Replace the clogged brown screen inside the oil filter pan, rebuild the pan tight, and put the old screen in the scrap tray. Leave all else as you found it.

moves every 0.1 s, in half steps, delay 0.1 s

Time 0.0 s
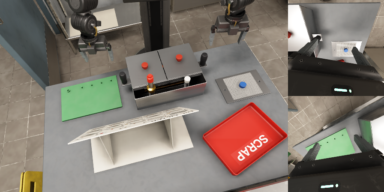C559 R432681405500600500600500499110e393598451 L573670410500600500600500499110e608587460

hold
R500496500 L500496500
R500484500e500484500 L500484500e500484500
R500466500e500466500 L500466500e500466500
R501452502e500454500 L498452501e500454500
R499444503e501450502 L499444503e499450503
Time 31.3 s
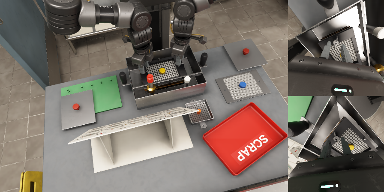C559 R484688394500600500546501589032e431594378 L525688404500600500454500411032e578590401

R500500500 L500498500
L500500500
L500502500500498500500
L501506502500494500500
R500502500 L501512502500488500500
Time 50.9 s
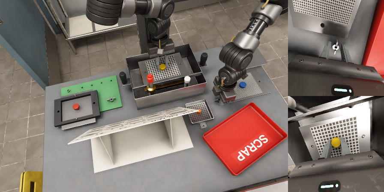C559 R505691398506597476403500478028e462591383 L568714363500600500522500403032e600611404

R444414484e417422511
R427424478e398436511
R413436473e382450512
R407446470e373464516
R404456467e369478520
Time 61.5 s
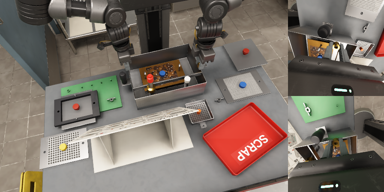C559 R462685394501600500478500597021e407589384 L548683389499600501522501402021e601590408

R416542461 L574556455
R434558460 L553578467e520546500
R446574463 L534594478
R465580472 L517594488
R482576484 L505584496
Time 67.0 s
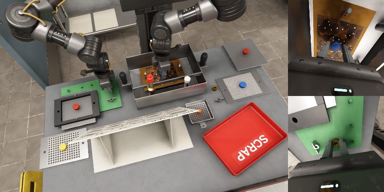C559 R439711383500600500478500597021e387610390 L505706399500600500522500402033e559609398

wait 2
L500496500
L500480500
L500460500
L502446499
L503436501e507450506
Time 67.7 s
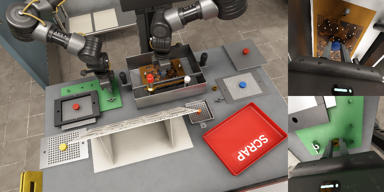C559 R439711383500600500478500597021e387610390 L505702399500600500522500402029e559606398

L503428501e512442508
L504422498500502500500e511440510
L517412494500510500500e526432514
L534408487500518500500e539416522
L553426482500528500500e550416528
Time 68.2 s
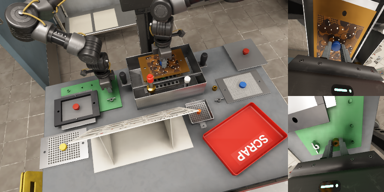C559 R439711383501600500478500597021e387610390 L506683398500600500519500402029e563591400

L565454479500536500500e559442524
L572478480500538500500e565470517
L575490481500538500500e564484515
L572496485500538500500e562490516
L574496489500536500500e560492517
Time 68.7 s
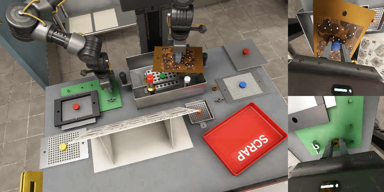C559 R439711383500600500478500597021e387610390 L523671393500600500487500401029e579578406

L575494490500538500500e562490520
L574494495500538500500e561492523
L573496502500538500500e563500522
L574496508499538498500e565506523
L573496515499538498500e566500529
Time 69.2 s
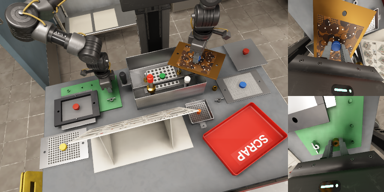C559 R439711383500600500478500597021e387610390 L543671391499600500453500411029e596576411

L572494522500538500500e565494537
L567492531500538500500e561492538
L562494540500538500500e558494540
L553496549500538500500e553494540
L546496558500538500500e549494541
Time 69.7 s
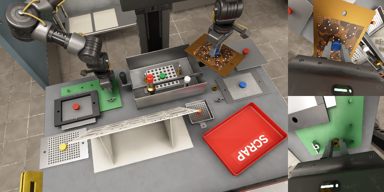C559 R439711383500600500478500597021e387610390 L561670398500600500425500434029e613576420

L538494564500538500500
L531500567502538499500
L522518569502536499500
L514544566500534500500
L509574549500526500500
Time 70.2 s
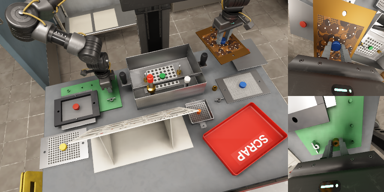C559 R439711383501600500478500597021e387610390 L571671415500600500407500464029e625576429

L504596529502514499500e498578461
L499608513502506499500e492592458
L498608505e491598465
L499602503e496596476
L500590500e501582487
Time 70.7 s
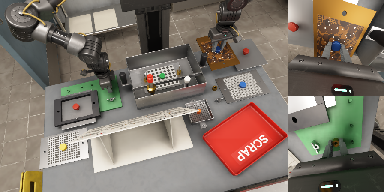C559 R439711383500600500478500597021e387610390 L572697423500600501403500477029e625598421

L500562500e499558494
Re505494498 L500534500e498530496
L500512500e499512498
Le500500500
hold
